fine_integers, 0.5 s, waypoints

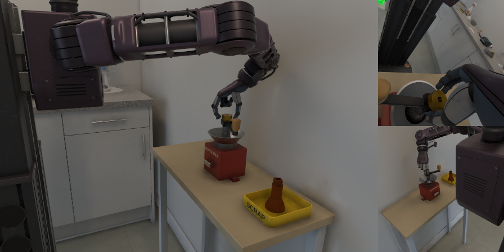R 476 -97 190, 0 0 -100, -72 70 0, 40, tips 12 13 105, 20 65 105, 5 65 105, -8 34 55, -18 33 49. Base. Camera 42 -771 386, 40 87 -28, 91 -41 1
47644,-9735,19046,-12259,28911,75,3963,1225,1294,10452,2011,6501,10542,518,6532,10547,-830,3369,5527,-1831,3316,4945,0,0,0

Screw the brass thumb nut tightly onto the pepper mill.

47711,-9713,18985,-12237,28931,15,2678,1230,1992,10457,2013,5727,10545,517,5753,10549,-834,3369,5531,-1817,3318,4911,-12,-14,1
